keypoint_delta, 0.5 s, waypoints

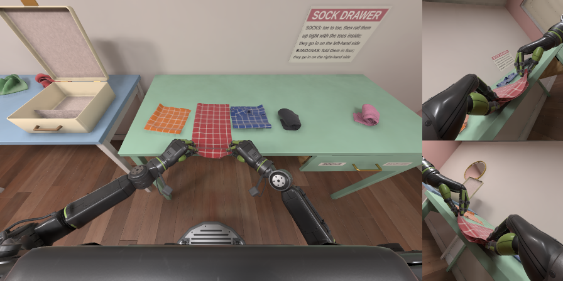R 81 505 340, -50 67 55, -42 -74 52, 0, tips 16 39 126, 21 52 126, 3 51 126, -11 43 120, -28 49 109. L -73 503 339, 53 67 52, -45 74 -50, 0, tips 16 -38 126, 23 -52 126, 4 -52 126, -13 -47 122, -28 -49 109. Base. Head 0 52. Camera 720, 0 79 62, 100 0 0

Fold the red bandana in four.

R508477525487504478483498483t504539480i498479490m502489495r500500499l500500500 L483480532532494466532494466t504460480i496521490m501511494r500500500l500499500
